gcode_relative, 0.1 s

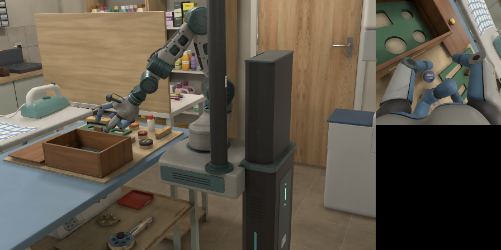R 477 42 90, 66 20 -73, 30 -96 0, 46, tips 0 -30 158, 56 0 157, 0 35 157, 24 0 98. Base. Camera -558 1188 584, 48 -82 -31, -87 -49 -4

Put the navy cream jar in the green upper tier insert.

G4 P0
